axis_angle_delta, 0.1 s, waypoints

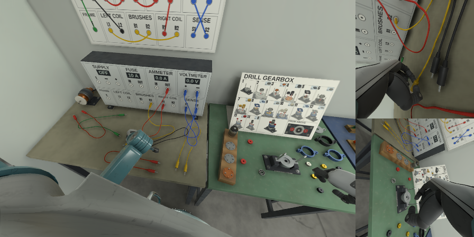R 376 -371 163, 30 -26 -92, 66 75 0, 11, tips 18 28 106, 17 66 108, 6 43 74. L 324 377 11, -30 43 -85, -82 -58 0, 1, tips 18 -35 106, 20 -57 107, 6 -44 68. Base. Head 21 51. Camera 109 28 618, 59 23 -77, 36 -93 0

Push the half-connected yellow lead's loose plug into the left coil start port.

right position: 0.0 0.0 0.0; rotation: 0.03 -0.06 1.00 0.9; gripper: 1.1; thumb: 0.0 0.0 0.0; index: 0.0 0.0 -0.1; middle: 0.0 0.0 0.0
left position: 0.3 -0.8 3.8; rotation: 0.82 0.54 -0.20 0.1; gripper: 0.0; thumb: 0.1 -0.5 -0.2; index: 0.0 0.4 -0.2; middle: 0.0 0.0 -0.3
base: 0.0 0.0 0.0
